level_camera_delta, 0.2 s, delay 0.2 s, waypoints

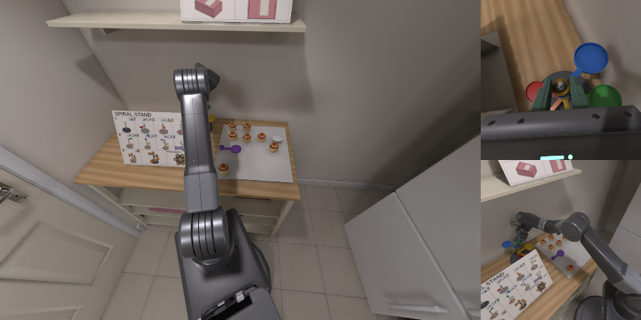R -289 538 906, -62 74 24, 36 0 93, 27. Base. Head -24 50. Camera 1578, 0 77 64, 100 0 0

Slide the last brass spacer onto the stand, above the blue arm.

R500507500500500500516 B500500500 E500500
